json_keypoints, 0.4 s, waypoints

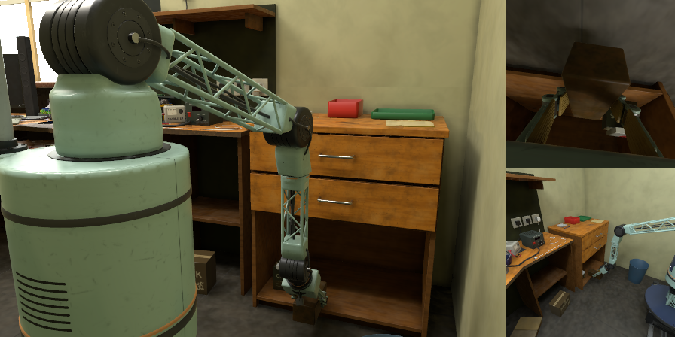R 917 -127 124, 69 1 -73, 0 100 1, 84. Base. Camera -511 -485 987, 90 37 -22, 38 -92 -1
{"arm": {"points": [834.4, -128.3, 210.8, 917.0, -179.4, 123.1, 916.6, -75.1, 124.0]}, "base": [0.0, 0.0, 0.000]}

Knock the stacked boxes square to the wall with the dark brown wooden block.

{"arm": {"points": [921.3, -114.0, 202.6, 1004.8, -160.2, 116.7, 1005.1, -69.0, 116.4]}, "base": [0.0, 0.1, 0.000]}
